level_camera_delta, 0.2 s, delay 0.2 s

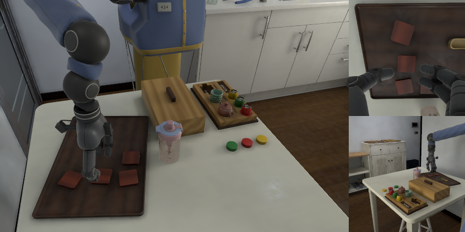R -194 570 486, 0 100 1, 3 -1 100, 54, tips 0 -39 163, 15 37 164, -15 37 165. Camera 636, 2 62 78, 100 -3 0

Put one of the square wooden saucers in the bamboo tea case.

R499526499499500500499t500500500i500500500m500500500
